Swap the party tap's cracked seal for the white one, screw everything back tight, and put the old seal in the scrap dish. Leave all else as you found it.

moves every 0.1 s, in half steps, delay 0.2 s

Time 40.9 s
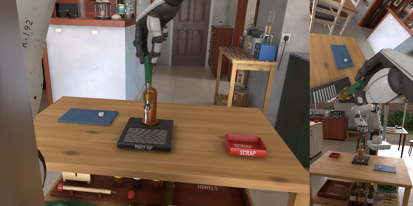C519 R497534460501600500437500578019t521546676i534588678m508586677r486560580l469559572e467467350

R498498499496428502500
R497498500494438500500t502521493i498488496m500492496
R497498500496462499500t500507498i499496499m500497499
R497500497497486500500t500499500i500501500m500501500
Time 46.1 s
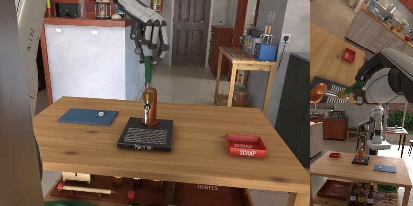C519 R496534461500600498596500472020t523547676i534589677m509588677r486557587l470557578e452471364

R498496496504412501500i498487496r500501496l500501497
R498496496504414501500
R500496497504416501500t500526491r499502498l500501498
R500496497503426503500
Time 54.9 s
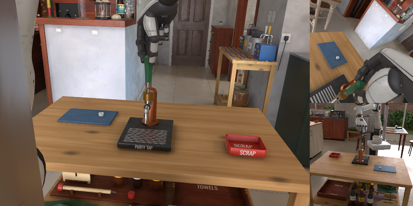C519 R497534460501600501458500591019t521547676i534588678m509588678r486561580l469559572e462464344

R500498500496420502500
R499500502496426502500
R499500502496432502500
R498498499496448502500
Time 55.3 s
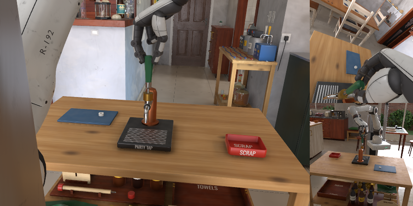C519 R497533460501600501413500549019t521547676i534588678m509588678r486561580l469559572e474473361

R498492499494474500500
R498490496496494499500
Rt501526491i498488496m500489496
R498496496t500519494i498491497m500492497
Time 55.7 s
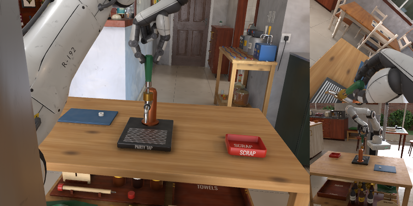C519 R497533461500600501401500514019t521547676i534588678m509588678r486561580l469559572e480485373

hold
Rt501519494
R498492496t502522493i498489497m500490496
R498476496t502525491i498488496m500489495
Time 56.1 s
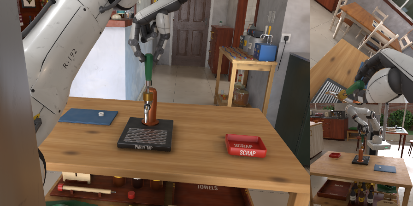C519 R497532461500600500401500514020t521547676i534589678m509588678r486561580l469559572e480485374

R490472502501504498500t502528490i498486495m500487495
R471486512506516500500
R455504519510526501500
R446516523513532500500
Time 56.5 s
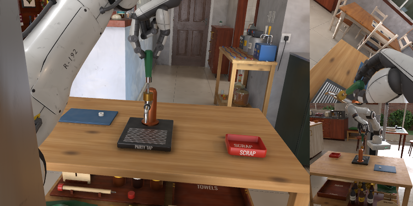C519 R497529461501600500401500515020t521547676i534588678m509588678r486561580l469559572e479485374

R446524523516534500500
R451526521518534500500
R455526519517534501500
R456526518516534503500
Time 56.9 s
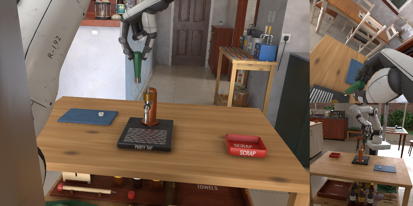C519 R487532467501600507407498537019t520547676i535588677m509588678r486561580l469559572e471475364

R458528519516534503500
R456526518515536505500
R459526517512536505500
R459526517512534505500t504527490
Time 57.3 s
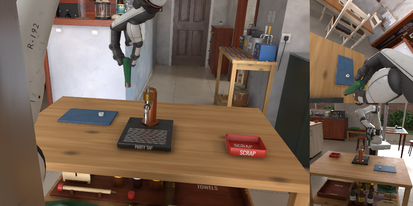C519 R477539472502599516419492558019t520547676i535588677m509588678r486561580l469559572e463467354

R460528519509536505500
R462530517508536506500
R462530517505534507500
R460530519503536508500
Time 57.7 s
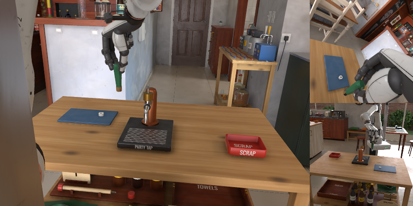C519 R469545477503598521438485577019t521547676i535588677m509588678r486561580l469559572e457464347

R459530520501536508500
R460530519499536507500
R463528518498534506500
R466526518496530505500
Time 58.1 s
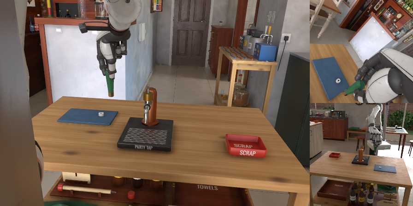C519 R460552482502598521462482591019t521548676i535588677m509588678r486561580l469559572e454463345

R467526517496528505500
R470524517496526505500
R471522515495524503500
R471522515495524503500
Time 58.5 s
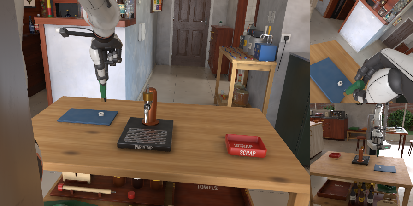C519 R453559486502599516485484598019t521548676i535588677m509588678r486561580l469559572e451464348

R470524517493524505500
R470526517492524503500
R469532518490528502500
R467538520490530502500
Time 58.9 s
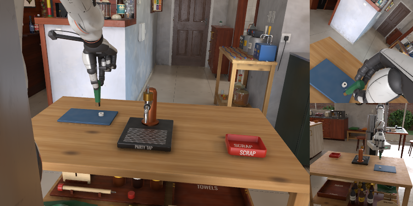C519 R447564489501599511504489599019t521548676i535588677m509588678r486561580l469559572e448466354

R470540519490528502500
R476540513492526501500
R485534508494518500500
R493526502
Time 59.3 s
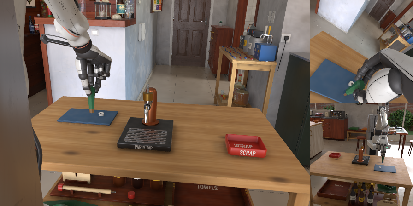C519 R440573493500600502525498597019t521548676i535588677m509588678r486561580l469559572e444470363

R498518499500502500500
R500514497t504522493i497489497m499490496
R501508498t503519494i497490497m499491496
R501502498
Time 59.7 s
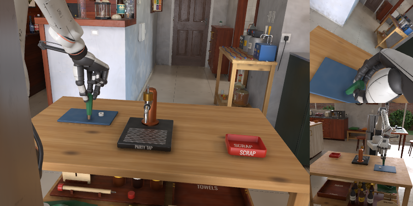C519 R438579494500600499533501594019t521548676i535588677m509588678r486561580l469559572e442473368

Rt503522493i498488496m500490496
Rt503525492i498487496m500489496
Rt503527490i497485495m500487495
Rt502515495i498492497m500493497
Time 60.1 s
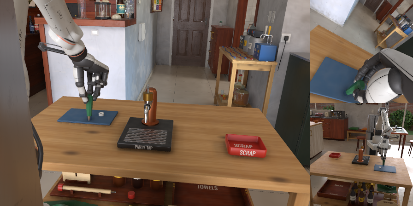C519 R438580494500600500533500594020t522547676i534589678m509588678r486561580l469559572e442474369

Rt500501500i500499500m500499500
Rt500499500i500501500m500501500
Rt500499500i500502500m500502500
Rt500499500i500502500m500502500
R500500497500502500500t500498500i500503500m500503500
R501492498t500495500i500505500m500505500r500499501l500499501
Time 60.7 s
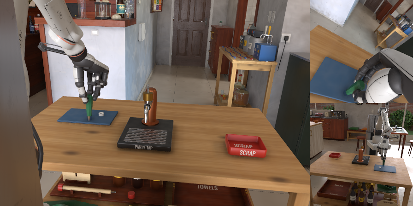C519 R438580494500600500533500594024t521545676i534591678m509590678r486561580l469559572e442474369

R501476498500498500500t500489500i500510500m500510500r500498506l501498505
R501458498t500488500m500509500r500498505l500498504
R500448497m500506500r500498509l501498508
R504450495506504500500l500499505
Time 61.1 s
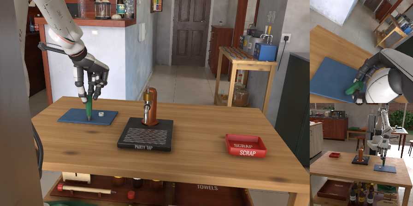C519 R438579494500600499533501594036t521539676i534597678m509596678r486560582l469558574e442473368

R512456489514512499500r500499506l500500504
R520462480520520498500l501500502
R525468474525522498500r500500503l501500502
R528472474530522499500l501500502
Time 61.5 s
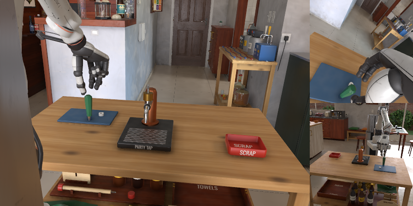C519 R439569494501600504537496593050t521531676i534602678m509602678r486557591l469556581e443470362

R528478474531524500500l500499502
R528480474530524502500
R528482474529524503500
R528482474527524505500l501500500
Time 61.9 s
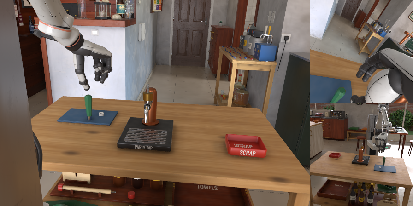C519 R445562490503597525552477582050t521531676i534602678m509602678r486557594l470556584e443465351

R529482475526524506500
R531484474526524509500
R533484473525526511500
R536484473521528513500
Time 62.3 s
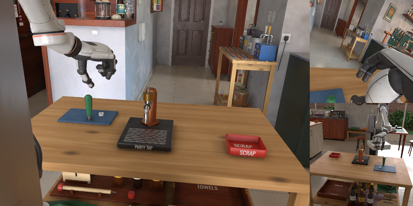C519 R451558485505589545567463565050t521531676i534602678m509602678r486557594l470555584e444462344

R538482474518528516500
R539482473514530517500
R540482471510530519500
R542480473506530521500
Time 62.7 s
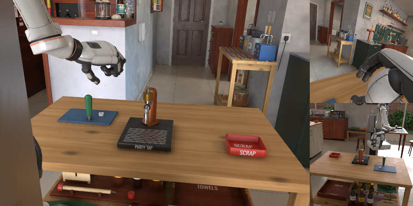C519 R459553481507581559582462543050t521531676i534602678m509602678r486557594l470555584e444461340

R546480474497530521500
R544478477492530522500
R541482477486530522500
R538482480483528520500
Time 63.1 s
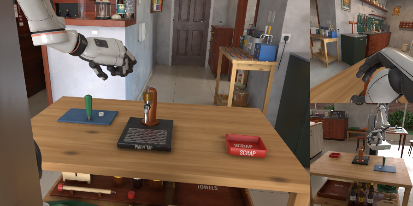C519 R468549475508579561594474522050t521531676i534602678m509602678r486557594l470555584e445460336

R537484482477526517500
R537486482476526516500
R536488483474524515500
R536488483473524513500
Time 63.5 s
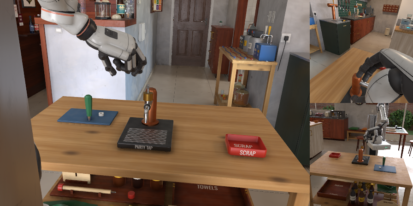C519 R476546470507587550600491503050t521531676i534602678m509602678r486557594l470555584e446460337

R536490483471524512500
R534494485471522509500
R536498486471522509500
R537500484469522508500
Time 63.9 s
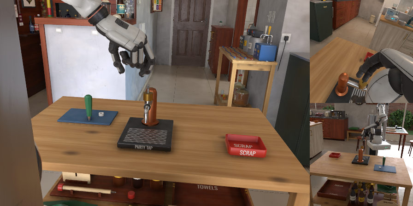C519 R484544465504595531599501485050t521531676i534602678m509602678r486557594l470555584e448463345

R537504484472520505500
R531508485476518503500
R529510485482516503500
R520510488489512501500
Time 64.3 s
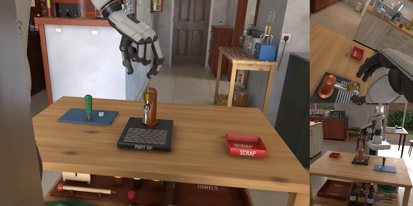C519 R491544461501600510595502469050t521531676i534602678m509602678r486557594l470555584e450468358

R511504493494506500500
hold
R500498497
hold
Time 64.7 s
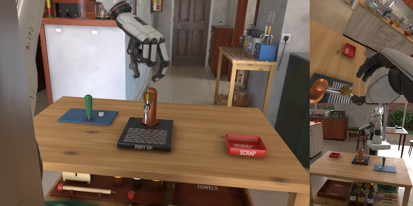C519 R495546458500600500592500460050t521531676i534602678m509602678r486557594l470555584e452471365

R500504500500504500500
R503516503500514500500t501509499i499496500m500495499r500500499l500500499
R503530505501524498500t500501500i499499500m500498500r499500500l500500501
R505538507498528499500t500507499i499496499m500496499r500500499l500500499
R503538505500530500500t499498500i501500500m500501500r500500501l500500501
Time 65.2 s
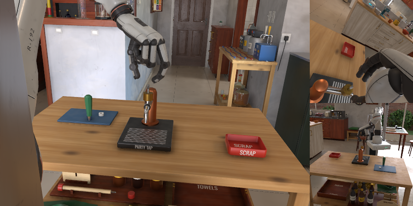C519 R496548459500600500590500456047t521532676i534601678m509601678r486557593l470555584e453473367

R505538504500530500500i501500500
R502534501500528500500t500497501i500501501
R501532498500524500500
R501524498500520500500t500503500i500496500m500496500
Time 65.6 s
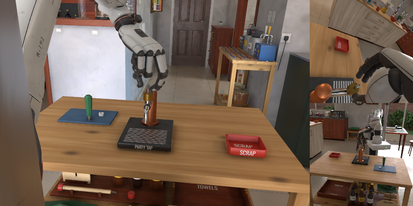C519 R496556461500600500578500437043t521535676i534599678m509599677r486557594l469555585e455480376

R501516498500516500500t500505500i500494500
R500512497500510500500t500505500i500494500m500496500
Rt500504500i500495500m500496500
Rt500504500i500494500m500496501
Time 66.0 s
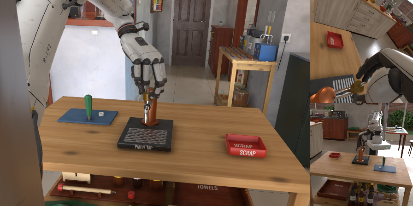C519 R497562461501600499566499425039t521536676i534596678m509597677r486557594l469555585e456485382

Ri500494500m500496500
Rt500504500i500494500m500495500
Rt500499500i500500499m500495500
Rm500495500
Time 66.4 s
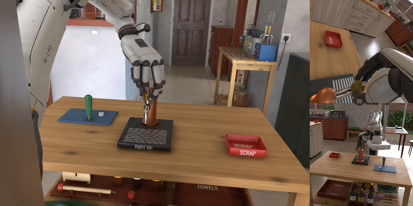C519 R497563461501600500565499424029t521540677i534590679m509592678r486557594l469555585e457485382

Rt500507499i499493499m500498499r500500499l501500499
Rt502523494i498486497m500491496r500500496l501501497
R498498499500484500500t503536488i497480494m499485493l501501496
R498498499500450500500t503534488m499485493r500500496l501501496
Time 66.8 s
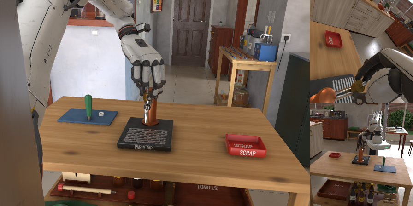C519 R497563461501600499565499424028t521540677i534589678m509589678r486557594l470555585e457485382

R500496497502422501500t503530490i497482494m499487494r500500496l501501496
R500496497502410501500t504532489i496481494m500486494r500500496
R500496497502408501500t505538485i496479492m499483492r500501496l500501497
R498496499502408501500t505540484i496478492r500501496l500501497
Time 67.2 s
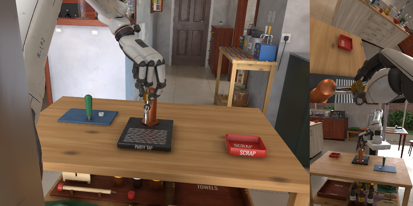C519 R497563461500600499586499450024t521543676i534588678m508588677r486557589l470557580e454477374

R498496499502406501500r500501496l500501497
R500494497503406500500r499501496l500501497
R500496497504410501500r499501497l500501497
R501496498503418503500
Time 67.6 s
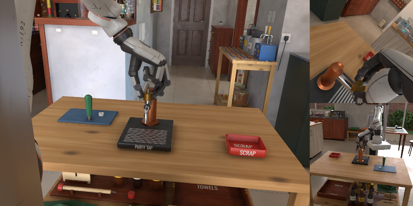C519 R497563461500600498598500517023t520543676i534587678m508588677r486558584l470558576e452466355

R501496498502432501500i496477491r500502498
R501496498502442501500
R501496498503452503500
R501494498503458503500
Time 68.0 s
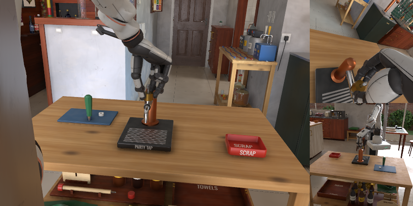C519 R497563461501600499570500571023t520543676i535587678m508588677r486559581l469559573e453462342

R501494498502460501500
R500496500500462500500
R503496500500462503500
R503496500500462503500
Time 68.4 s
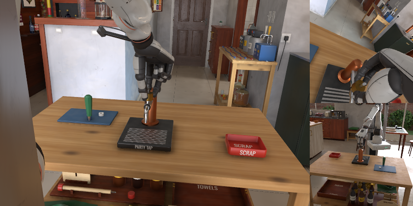C519 R497563461501600500542500591023t520543676i535587678m508587677r486560580l469559573e454461339

R501496498499460502500
R501496498499456502500
R503496500500452503500
R502496501500448503500
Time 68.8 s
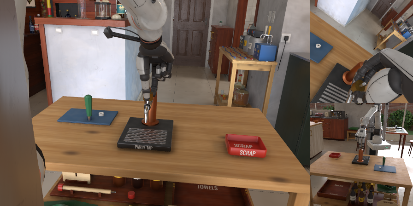C519 R497563461501600499513501599023t521543676i535587678m508587677r486560580l469559573e457462340

R500496500500442503500t506540484i494477491m500485494r499501499
R500496500499434502500
R500496500499426502500
R500496500499418502500
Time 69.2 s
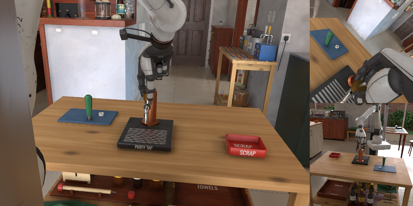C519 R497563461501600500474500597023t521543676i535587678m508587677r486561580l469559573e463464346

R500496500497412503500
R500498500497408503500
R500498500496410502500
R498498499496412502500t502537486i497478492m500488495
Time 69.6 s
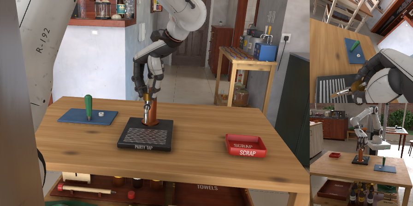C519 R497563461501600501423500564023t523542677i533588678m508586677r485561580l469559573e472472359

R498498499496438502500t501517495i499490497m500494498
R498498499494476500500t500499500i499500500m500499500
R498498499496494499500i499501500m500501500
Rt499499500i499501500m500502500
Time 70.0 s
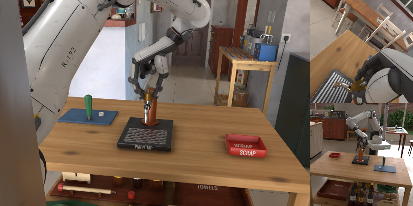C519 R497563461500600502400500509023t523543676i535588678m507587677r485561580l469559573e479485374

Rt499499500i500501500m500502500
Rt500497500i500503500m500504500
Rt499494500i500507499m501508500r500498506l501497504
Rt499496500r500498505l501496505
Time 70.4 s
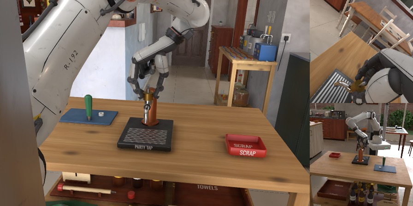C519 R497563461500600500400500506029t523540677i534591679m507589677r485561580l469559573e480486375

Rt499499500i500503500r500497509l501498507
R498498496500516500500t499501500r500499506l501499504
R498498496500550500500i500499500r500499506l501500503
R498496496500578500500l501500502
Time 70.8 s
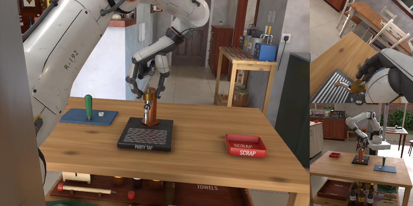C519 R497563461501600500400501506040t522535677i534597678m508596678r486558586l469556578e480487375

R500494494503588500500r500500503l501500502
R498494496504594498500r500500503l500500503
R498494496504590498500r500500502
R498496496504586498500l500500502
